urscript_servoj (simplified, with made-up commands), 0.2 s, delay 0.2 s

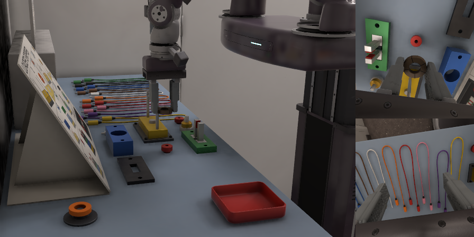R joints 52 7 32 118 0 23 -52, 234 -413 1059, 0 0 -100, 0 100 0, 94. L joints -36 31 34 98 1 17 -59, 343 -18 959, -1 0 -100, 100 -5 -1, 38. Torso joints 837. Base. Camera 671 1015 1264, -32 -90 -29, -94 33 1
right: servoj([0.9091, 0.1219, 0.5612, 2.0637, -0.0013, 0.3955, -0.9081])
right: rq_move(0)
left: servoj([-0.6266, 0.5386, 0.5988, 1.7156, 0.0249, 0.2936, -1.0230])
left: rq_move(152)
set_torso([0.837])
set_base([0.000, 0.000, 0.0000])

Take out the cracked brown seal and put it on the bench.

right: servoj([0.9088, 0.1219, 0.5614, 2.0636, -0.0031, 0.3947, -0.9060])
left: servoj([-0.3986, 0.6233, 0.7000, 1.7393, -0.0264, 0.0842, -1.2001])
left: rq_move(165)
set_base([0.000, 0.000, -0.0001])
